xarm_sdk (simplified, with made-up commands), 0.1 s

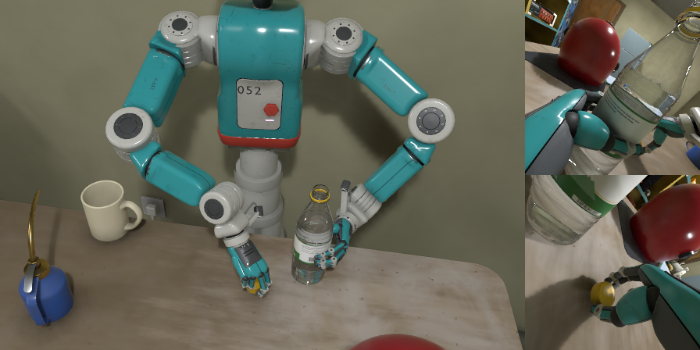R 386 11 25, -1 0 -100, 75 66 0, 27, tips 11 11 82, 16 48 83, 4 47 83, -6 27 40, -14 26 37. L 341 109 81, 38 -93 0, -93 -38 0, 54, tips 10 4 82, 14 -60 84, 3 -60 83, -8 -59 80, -18 -60 72. Camera 946 29 739, -77 -2 -64, -4 100 3
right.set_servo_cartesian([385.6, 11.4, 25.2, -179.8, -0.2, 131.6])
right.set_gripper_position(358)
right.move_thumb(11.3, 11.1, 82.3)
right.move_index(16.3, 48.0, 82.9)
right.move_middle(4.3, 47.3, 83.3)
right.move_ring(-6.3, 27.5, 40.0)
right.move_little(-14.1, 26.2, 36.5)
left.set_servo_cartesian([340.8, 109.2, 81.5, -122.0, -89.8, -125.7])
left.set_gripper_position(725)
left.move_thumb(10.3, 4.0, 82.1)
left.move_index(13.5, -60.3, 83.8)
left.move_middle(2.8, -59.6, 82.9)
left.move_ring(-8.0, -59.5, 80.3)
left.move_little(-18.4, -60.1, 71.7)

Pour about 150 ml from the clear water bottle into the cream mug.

right.set_servo_cartesian([383.8, 9.3, 54.5, -179.8, -0.2, 131.7])
right.set_gripper_position(164)
right.move_thumb(11.9, 18.0, 81.3)
right.move_index(15.4, 45.5, 82.8)
right.move_middle(4.2, 44.0, 82.5)
right.move_ring(-6.4, 27.2, 40.3)
right.move_little(-13.9, 26.2, 36.5)
left.set_servo_cartesian([340.6, 109.4, 81.1, -123.3, -89.9, -124.4])
left.set_gripper_position(530)
left.move_thumb(6.4, -28.9, 81.1)
left.move_index(13.4, -47.9, 84.0)
left.move_middle(2.6, -46.3, 80.8)
left.move_ring(-8.0, -52.5, 80.3)
left.move_little(-17.9, -56.9, 72.8)
